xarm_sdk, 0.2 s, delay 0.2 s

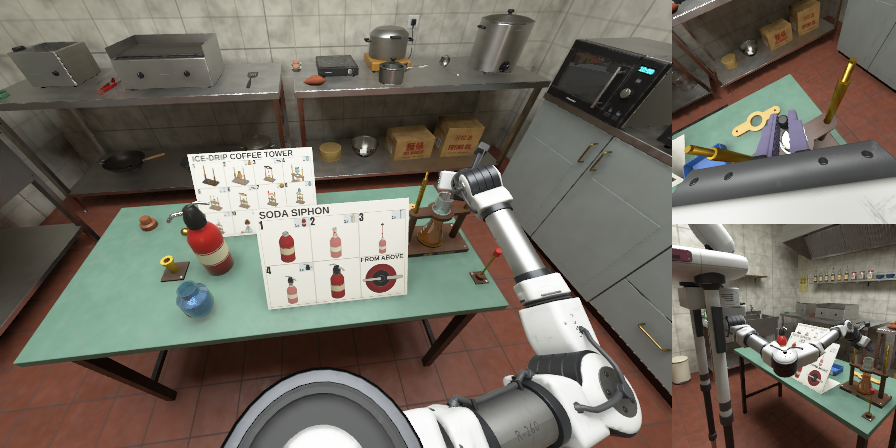R 809 -420 1026, 76 -28 -58, -34 -94 0, 13. Base. Head -7 46. Camera 250 -10 1475, 69 -8 -72, -12 -99 0
arm.set_servo_cartesian([809.5, -420.2, 1026.1, 179.5, -54.2, -19.5])
arm.set_gripper_position(99)
base.move(0.0, 0.0, 0.0)
head.move(-7.0, 45.8)

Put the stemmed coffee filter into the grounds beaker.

arm.set_servo_cartesian([808.5, -420.1, 993.2, 179.5, -54.2, -19.5])
arm.set_gripper_position(0)
head.move(-7.1, 45.7)
